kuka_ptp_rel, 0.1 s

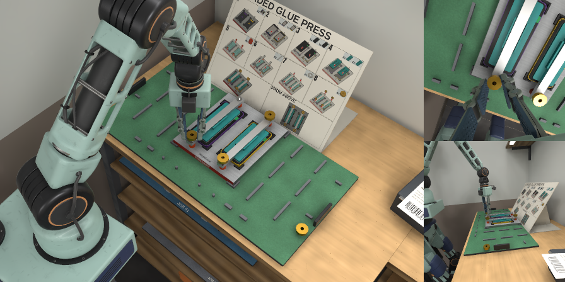R joints 21 31 26 119 -24 35 -10, 448 6 84, 0 0 -100, 52 -86 0, 27. Torso joints 415. Base. Camera -250 -516 1137, 52 34 -78, 56 -83 1

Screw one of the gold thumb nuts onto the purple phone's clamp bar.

PTP_REL {A1 -1.49, A2 -0.21, A3 -1.82, A4 -0.12, A5 1.75, A6 -0.13, A7 11.03}
GRIP(19.5)
